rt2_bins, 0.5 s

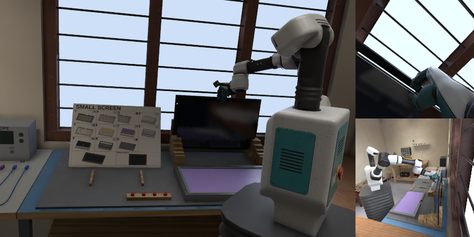R 555 -581 1147, 36 -35 -87, 63 -60 50, 14, tips 15 32 125, 24 61 125, 6 61 126, -10 40 66, -21 39 60. Base. Camera -171 829 1433, 56 -79 -25, -80 -59 8

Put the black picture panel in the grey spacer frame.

0 129 127 116 128 128 128 255 128 135 128 128 123 128 128 121 128 128 128 128 128 128 128 128 128 128
